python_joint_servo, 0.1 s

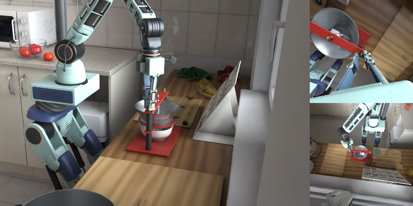R joints -3 31 -43 95 23 62 -91, 472 -242 203, 0 0 -100, 70 -72 0, 17. Torso joints 346. Base. Camera 794 -1444 663, -23 91 -34, 97 26 3
arm.servo_j([-0.054, 0.545, -0.753, 1.666, 0.408, 1.090, -1.587])
arm.gripper.move(0.017)
torso.move(0.346)
base.move(0.000, 0.000, 0.000)

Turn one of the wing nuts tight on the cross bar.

arm.servo_j([-0.118, 0.583, -0.855, 1.664, 0.476, 1.115, -1.158])
arm.gripper.move(0.010)
